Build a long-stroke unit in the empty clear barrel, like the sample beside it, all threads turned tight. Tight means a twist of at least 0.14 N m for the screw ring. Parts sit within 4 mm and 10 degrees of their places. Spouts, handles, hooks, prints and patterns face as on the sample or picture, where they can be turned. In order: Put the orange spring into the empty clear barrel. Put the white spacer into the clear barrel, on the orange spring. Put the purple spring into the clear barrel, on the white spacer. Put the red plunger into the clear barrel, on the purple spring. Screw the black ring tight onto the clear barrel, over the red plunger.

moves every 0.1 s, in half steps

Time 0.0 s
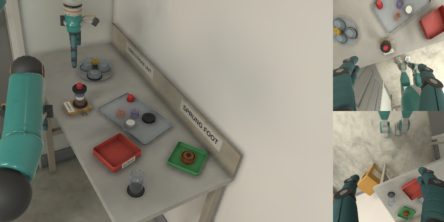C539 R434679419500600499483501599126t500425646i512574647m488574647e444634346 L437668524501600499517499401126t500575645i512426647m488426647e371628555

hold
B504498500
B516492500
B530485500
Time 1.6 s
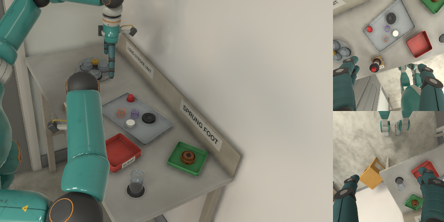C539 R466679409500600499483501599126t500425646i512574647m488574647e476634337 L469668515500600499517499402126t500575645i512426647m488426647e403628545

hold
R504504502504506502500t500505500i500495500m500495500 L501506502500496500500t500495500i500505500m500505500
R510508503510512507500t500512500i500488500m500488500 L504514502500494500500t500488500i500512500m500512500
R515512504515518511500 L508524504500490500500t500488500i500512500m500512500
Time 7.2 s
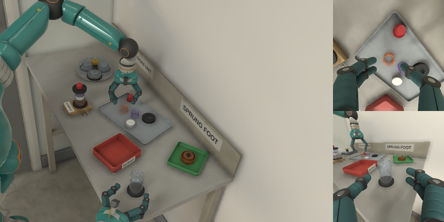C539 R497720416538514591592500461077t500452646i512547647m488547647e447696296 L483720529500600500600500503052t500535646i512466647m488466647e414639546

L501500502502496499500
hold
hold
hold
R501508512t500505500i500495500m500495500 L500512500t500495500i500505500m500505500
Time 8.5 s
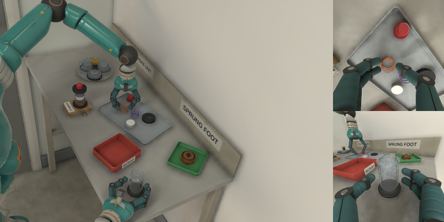C539 R500727431538514591592500461056t500463646i512536647m488536647e457703307 L484727529500600501600500504030t500524646i512477647m488477647e417640545

Rt500505500i500495500m500495500e504498505 Lt500495500i500505500m500505500
R500500500t500505500i500495500m500495500 Lt500497500i500505500m500505500
Rt500505500i500495500m500495500 Lt500498499i500502499m500502499
Rt500505500i500494500m500494500 Lt500494498i500503499m500503499
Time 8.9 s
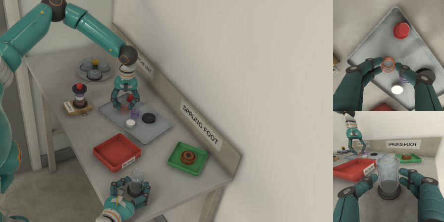C539 R501727431538514591592500461045t500468646i512530647m488530647e457703308 L484727529500600501600500504025t500522646i512480647m488480647e417640545

Rt500505500i500494500m500494500 Lt500491497i500505498m500505498
Rt500501500i500494500m500498500 Lt500490497i500506498m500506498
Rt500503499i500498499m500498499 Li500507498m500507498
Rt500507498i500497499m500496499
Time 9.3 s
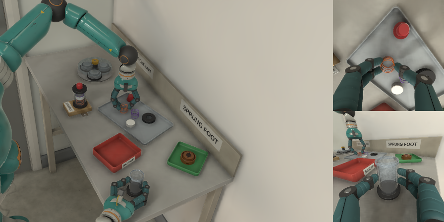C539 R501727431538514591592500461041t500470646i512527647m488528647e457703308 L484727529500600501600500504023t500520646i512480647m488480647e417640545

Rt500511497i500495498m500493498
Ri500494498 L500496500
Ri500493498 L500480500500502500500
Rm500493498 L501460494500504500500
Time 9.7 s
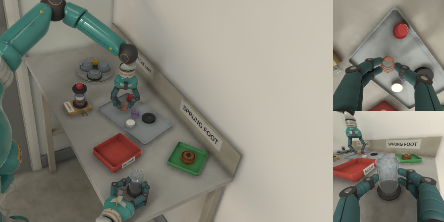C539 R501727431538514591592500461039t500471645i512527646m488528647e457703308 L483724529500600501600500503023t500520646i512480647m488480647e416640545

L506442474500508500500
L509434449500512500500
L513450423500514500500
L518472405498514501500e539474469
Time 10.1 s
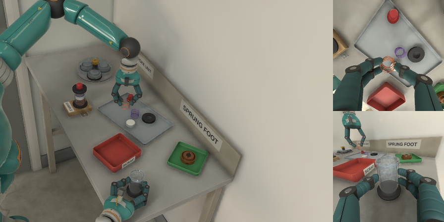C539 R500727431538514591592500461039t500471645i512527646m488527646e457703308 L486712516500600500600500495023t500520646i512480647m488480647e418636543

L518482400498512501500
L518484400500510500500
L517486401500510500500
L517486398500512500500
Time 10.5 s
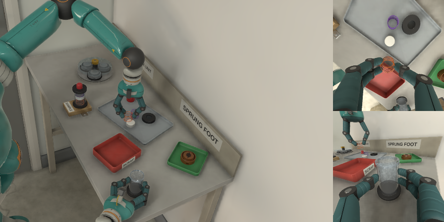C539 R501727431538514591592500461039t500471645i512527646m488527646e457703308 L490709494500600501599500486023t500520646i512480647m488480647e429631535

L517484398500512500500e550482446
L518484400500512500500e549482442
L518484400499512498500e548486440
L518486400497512500500e546488437
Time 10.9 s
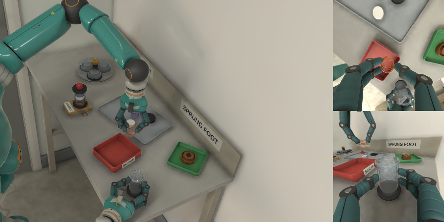C539 R501727431538514591592500461039t500471645i512527646m488527646e457703308 L494706472500600500597500477023t500520646i512480647m488480647e440628522

L517488401498512501500
L518486400500512500500
L518486400499512498500
L517490401499510498500
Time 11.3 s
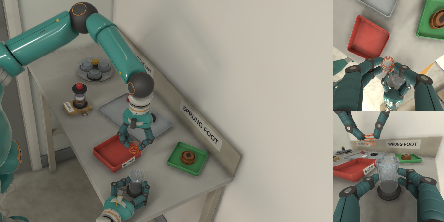C539 R501727431538514591592500461039t500471645i512527646m488527646e457703308 L498703451500600500595500469023t500520646i512480647m488480647e449627507

L516496407500510500500
L515502415500510500500
L511506437499508498500e520508446
L506512461499506498500e511504465
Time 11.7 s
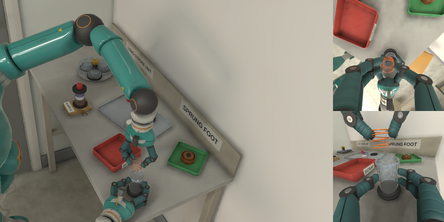C539 R501727431538514591592500461039t500471645i512527646m488527646e457703308 L501703435500600500593500463023t500520646i512480647m488480647e456629492

L503512480
L502512493500502500500
L502510499
L501506502
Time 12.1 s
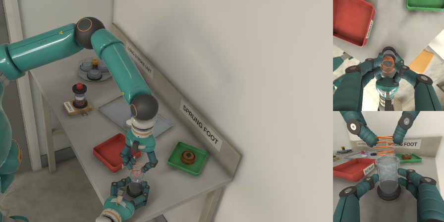C539 R501727431538514591592500461039t500471645i512527646m488527646e457703308 L502706433500600500592500461023t500520646i512480647m488480647e457630489

hold
hold
hold
L500504497
L501506494
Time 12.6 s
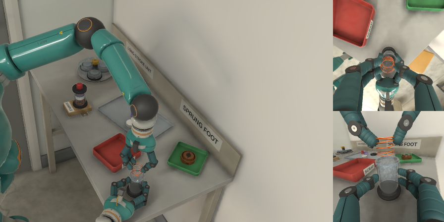C539 R501727431538514591592500461039t500471645i512527646m488527646e457703308 L502706433500600500592500461023t500520646i512480647m488480647e457630489

L502508496
L502508496
L500512497
L500512500
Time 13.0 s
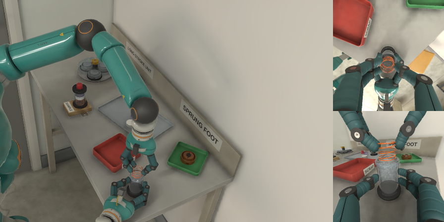C539 R501727431538514591592500461039t500471645i512527646m488527646e457703308 L502708432500600500592500461023t500520646i512480647m488480647e458631489

L500512500
L500510500
hold
hold
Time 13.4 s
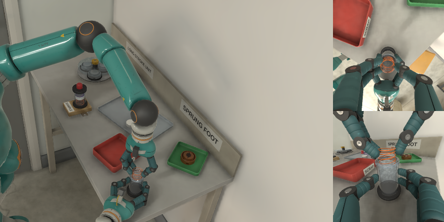C539 R501727431538514591592500461039t500471645i512527646m488527646e457703308 L502710432500600500592500461023t500520646i512480647m488480647e458632489

hold
L500502500t500496499i500504499m500504499
L500504500t500501500i500501500m500501500
L500504500t500502500i500498500m500498500
L500504500t500502500i500497500m500497500
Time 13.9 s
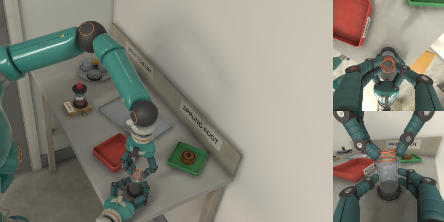C539 R501727431538514591592500461039t500471645i512527646m488527646e457703308 L502711432500600500592500461026t500522646i512479647m488479647e458632489

L500502500t500503500i500495500m500495500
L498496501t500507500i500492500m500492500
L499480506t500513500i500487500m500487500
L499468518
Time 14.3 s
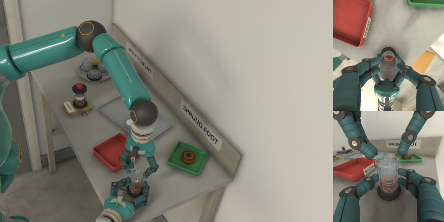C539 R501727431538514591592500461039t500471645i512527646m488527646e457703308 L502709432500600500592500461041t500529646i512471647m488471647e458632489

L495476551
L491490583
L489502600
L487508601e465494578
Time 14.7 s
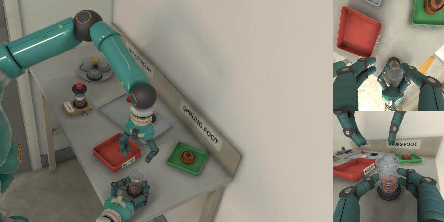C539 R501727431538514591592500461039t500471645i512527646m488527646e457703308 L500706448500600500592500461054t500536646i512465647m488465647e453630502

L486510599
L488512598
L490514601
L487516601
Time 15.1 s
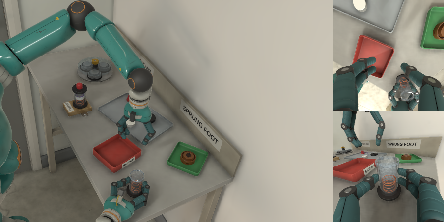C539 R501727431538514591592500461039t500471645i512527646m488527646e457703308 L497709470501600500592499461055t500536646i512464647m488464647e444630518

L486516599
L489514600501498502500e457510553
L489514600e457510549
L489516597e455514547
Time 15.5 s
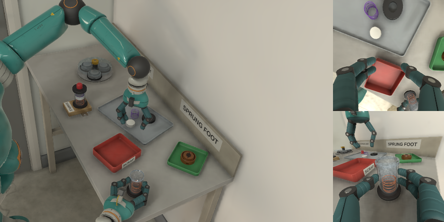C539 R501727431538514591592500461039t500471645i512527646m488527646e457703308 L494712491500600500593500462055t500536646i512464647m488464647e435633531

L489522590500500500500e459512539
L491524579e468512531
L493524552e481516521
L497528527e493512510
